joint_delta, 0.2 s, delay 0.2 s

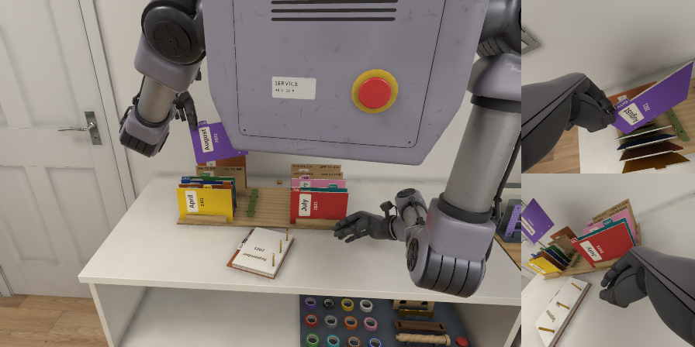R joints -12 -5 93 59 -59 -6, 352 -32 82, -19 86 -47, 98 14 -15, 4, tips 15 37 125, 21 57 125, 5 57 125, -12 57 122, -30 58 110. L joints 24 35 89 37 -90 24, 538 472 295, -20 -28 -94, -90 -33 28, 0, tips 14 -42 124, 21 -53 125, 5 -53 125, -12 -42 56, -28 -39 51. Torso joints 713. Base. Camera -479 -27 690, 86 23 -46, 25 -97 -2

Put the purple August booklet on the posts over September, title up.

Rt500500500i500500500m500499500r500500500l500500500 L402543595626443689500t505466482i499518491m500515492r500501501l500500501 B500500500
